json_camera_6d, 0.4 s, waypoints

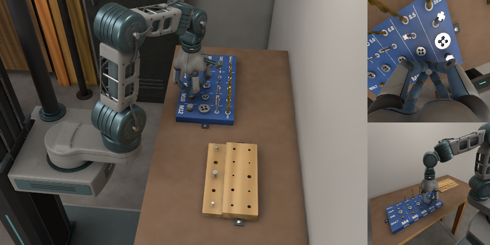R 27 -114 1394, 2 70 71, -97 17 -15, 13, tips 0 -15 157, 16 0 157, 0 16 157, -17 0 157. Base. Camera 980, -2 -70 -71
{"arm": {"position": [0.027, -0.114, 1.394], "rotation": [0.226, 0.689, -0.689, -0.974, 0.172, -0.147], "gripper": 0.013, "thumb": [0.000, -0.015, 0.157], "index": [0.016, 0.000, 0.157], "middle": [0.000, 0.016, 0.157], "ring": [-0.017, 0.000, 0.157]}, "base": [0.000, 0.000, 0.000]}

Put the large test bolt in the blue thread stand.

{"arm": {"position": [0.027, -0.107, 1.402], "rotation": [0.314, 0.676, -0.667, -0.949, 0.236, -0.208], "gripper": 0.000, "thumb": [0.000, -0.007, 0.154], "index": [0.007, 0.000, 0.152], "middle": [-0.001, 0.003, 0.151], "ring": [-0.005, 0.000, 0.151]}, "base": [0.000, 0.000, 0.000]}
